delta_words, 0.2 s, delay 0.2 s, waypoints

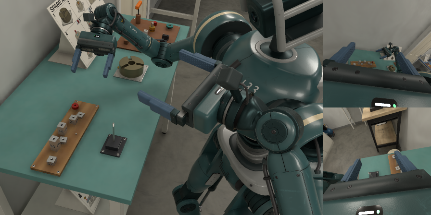R -169 569 760, -14 46 -88, -99 2 17, 88. L 37 330 440, -78 7 62, 59 -23 77, 110. Base. Camera 852, 6 68 73, 100 -9 0

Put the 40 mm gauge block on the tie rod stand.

R left 70 down 70 tipaway 16 cw 2 tipright 3 close 10 L right 0 B500500500
